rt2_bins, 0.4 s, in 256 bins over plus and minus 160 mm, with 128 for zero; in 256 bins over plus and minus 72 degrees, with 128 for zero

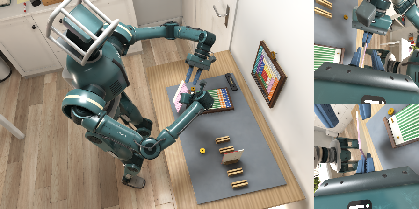R 417 16 199, -53 42 -74, 85 20 -49, 3. L 447 78 279, -26 -68 -68, -84 -19 51, 30. Base. Camera 561 -698 1237, -21 53 -82, 97 21 -11

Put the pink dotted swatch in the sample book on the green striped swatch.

0 128 128 128 128 128 128 255 124 117 114 128 127 129 218 128 128 128
